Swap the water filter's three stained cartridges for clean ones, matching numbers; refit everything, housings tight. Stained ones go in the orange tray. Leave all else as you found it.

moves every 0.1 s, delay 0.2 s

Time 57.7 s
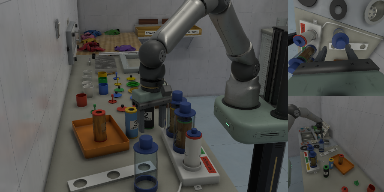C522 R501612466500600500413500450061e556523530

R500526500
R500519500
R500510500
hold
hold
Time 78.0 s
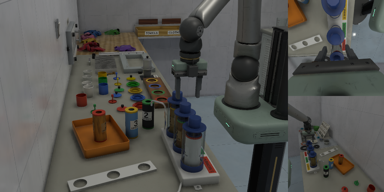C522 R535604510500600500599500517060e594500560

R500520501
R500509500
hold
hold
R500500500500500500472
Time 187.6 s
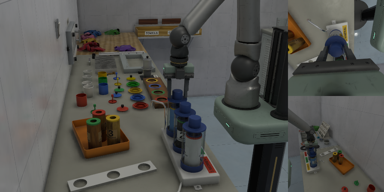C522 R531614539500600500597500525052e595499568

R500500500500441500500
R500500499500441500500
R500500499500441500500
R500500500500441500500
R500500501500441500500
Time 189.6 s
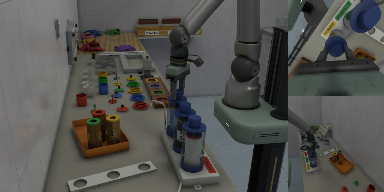C522 R531614539500600500444500417052e595499568

R500500500500500500479
hold
hold
hold
R500500500500511500500
R500500500500529500500
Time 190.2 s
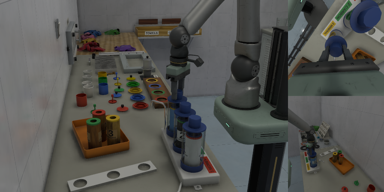C522 R531614539500600500445500417041e595499568

R500501500500544500500
R500501500500553500500
R500501500500557500500
R500501500500558500500
R500501500500559500500
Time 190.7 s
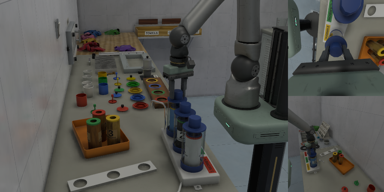C522 R531614539500600500404500473041e595499568

R500501500500559500500
R500501500500559500500
R500501500500559500500
R500501500500559500500
R500501500500559500500
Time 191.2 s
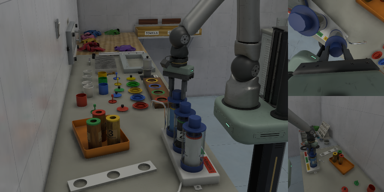C522 R531614539500600500426500567041e595499568

R500501500500558500500
R500501500500558500500
R500501500500559500500
R500501500500559500500
R500501500500559500500
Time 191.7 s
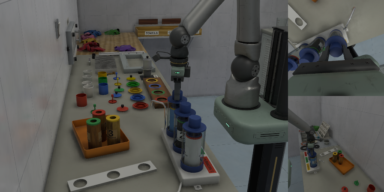C522 R531614539500600500538500592041e595499568

R500501500500559500500
R500501500500555500500
R500501500500550500500
R500501500500536500500
R500500500500517500500
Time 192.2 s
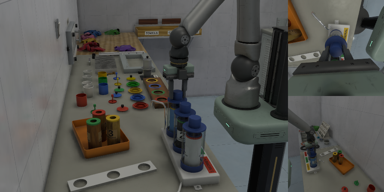C522 R531614539500600500599500510041e595499568

hold
hold
R500500500500500500511
hold
hold
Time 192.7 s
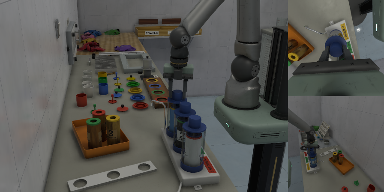C522 R531615539500600500599500486041e595499568

hold
R500500500500497500500
R500500500500481500500
R500500500500463500500
R500500500500450500500
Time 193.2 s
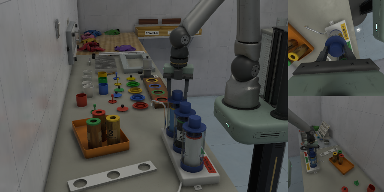C522 R531615539500600500599500488052e595499568

R500500500500444500500
R500500500500442500500
R500500500500442500500
R500500500500441500500
R500500500500441500500
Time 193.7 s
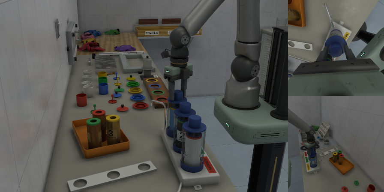C522 R531615539500600500562500579052e595499568

R500500500500442500500
R500500500500441500500
R500500500501441500500
R500500500501441500500
R500500500500441500500
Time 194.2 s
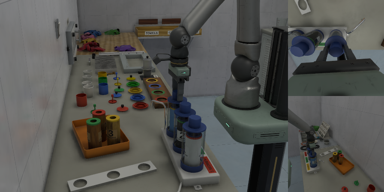C522 R531615539500600500456500590052e595499568

R500500500500441500500
R500500500500442500500
R500500500500442500500
R500500500500441500500
R500500500500442500500
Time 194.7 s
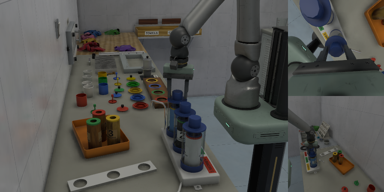C522 R531614539500600500401500511052e595499568

R500500500500447500500
R500501500500455500500
R500500500500474500500
R500500500500491500500
hold
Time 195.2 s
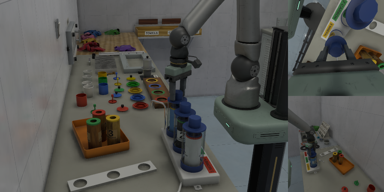C522 R531615539500600500442500419052e595499568

hold
R500500500500501500479
hold
hold
hold
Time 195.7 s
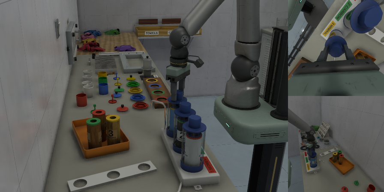C522 R531615539500600500444500417041e595499568

R500500500500503500500
R500500500500517500500
R500500500500533500500
R500500500500545500500
R500500500500551500500
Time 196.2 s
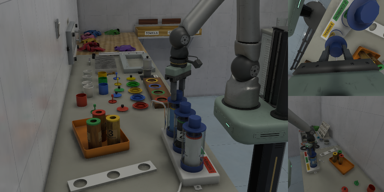C522 R531615539500600500430500428041e595499568

R500500500500554500500
R500500500500554500500
R500500500500554500500
R500500500500554500500
R500500500500554500500
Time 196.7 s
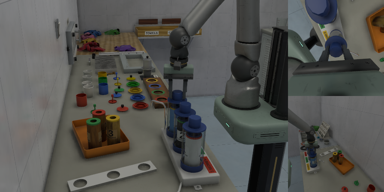C522 R531615539500600500402500518041e595499568

R500500500500555500500
R501500500500555500500
R501500500500554500500
R501500500500554500500
R501501500500554500500
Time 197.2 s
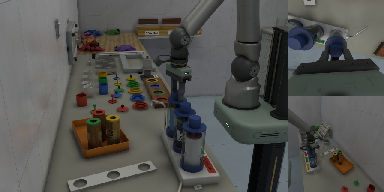C522 R531615539500600500475500597041e595499568

R501501500500554500500
R501501500500554500500
R501501500500554500500
R501501500500554500500
R501501500500554500500
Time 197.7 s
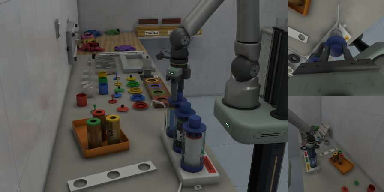C522 R531615539500600500570500571041e595499568

R500501500500553500500
R500501500500549500500
R500501500500542500500
R500500500500529500500
R500500500500517500500
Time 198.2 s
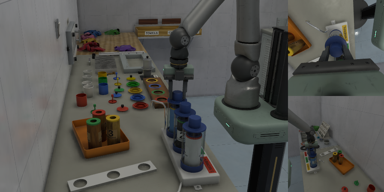C522 R531615539500600500599500488042e594499568

R500500500500509500500
hold
hold
R500500500500501500536
hold
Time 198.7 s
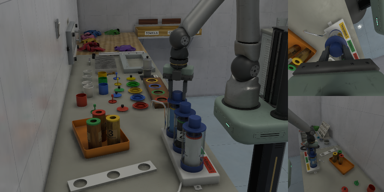C522 R531615539500600500596500474042e594499568

hold
hold
R500498500
R500489500
R500479499
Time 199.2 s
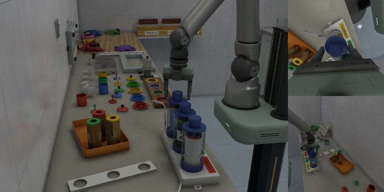C522 R531615539500600500596500473078e595499568

R497470496500496500500
R491466491500490500500
R478473478500476500500
R465484465500463500500
R458498458500455500500
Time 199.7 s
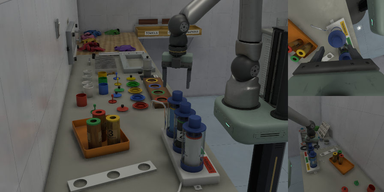C522 R528601536500600500599500484078e600499570

R457509458500454500500
R460523461500457500500
R463535464500461500500
R466541466499463500500
R467542467499464501500
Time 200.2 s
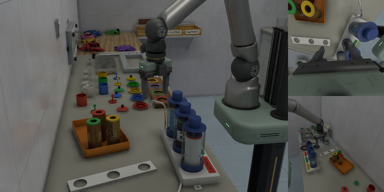C522 R504608512501600501575499567078e572506554

R467543467500464501500
R466543467500464501500
R466543467499464500500
R466542467499464500500
R467542467499465501500
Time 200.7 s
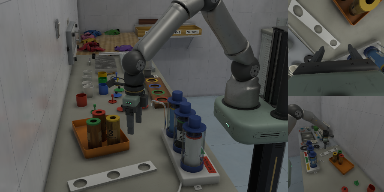C522 R488628495500600501522499598078e552520543

R469540469500467501500
R476531477500474501500
R484521484499482501500
R492510493499491501500
hold
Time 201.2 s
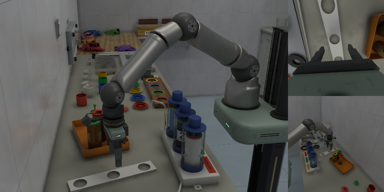C522 R472648479500600500462500593078e531547533

hold
R500500500
R499501500
R500507499
R500514499
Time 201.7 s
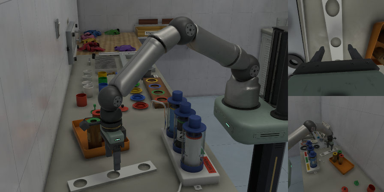C522 R472649479500600500460500592078e531548532

R500522499
R500528500
R500525500
R500517500
R500508500
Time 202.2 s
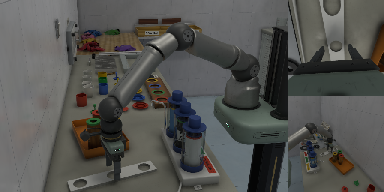C522 R472661478500600500460500592078e528555530

hold
hold
hold
R500500500500500500470
hold
hold
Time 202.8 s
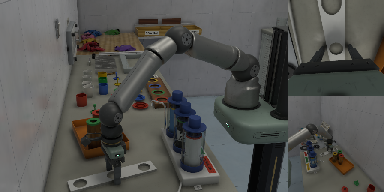C522 R472663478500600500460500592078e528556530

hold
R500494500
R500483500
R503469505500497500500
R509458514500491500500
R516450520500486500500
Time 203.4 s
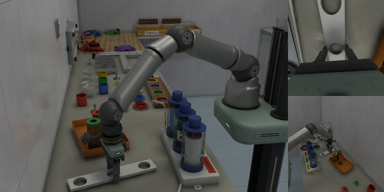C522 R472658479500600500460500591058e530551532

R523446521500484499500
R527445519501483499500
R529445517501483500500
R531445516500482500500
R532446516500482499500e532466527
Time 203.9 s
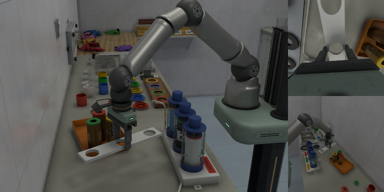C522 R481633488500600500439500579058e539531543

R535451516501480499500e533469526
R540460517501477499500e538471523
R547473518500474499500
R555488520500470499500
R559498522500468500500
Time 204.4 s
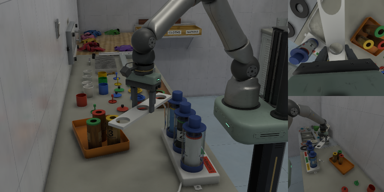C522 R500606497499600500414499551058e558512557

R559501521500468500500
R551501518501472499500
R537501513501479499500
R521501508500488499500
R509500503500495499500
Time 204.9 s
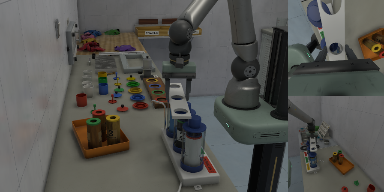C522 R531604509499600500400499492058e588500565

hold
R500500500
hold
R499503500
R499509499
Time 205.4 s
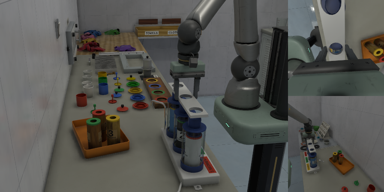C522 R535604511500600500401500485058e591500566

R500513499
R500515499
R500515500
R500515500
R500513500
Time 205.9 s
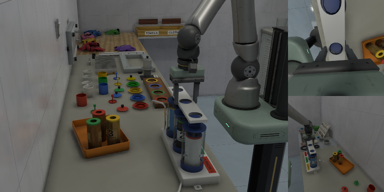C522 R535609511500600500401500485058e587501565

R500511500
R500507500
hold
hold
hold
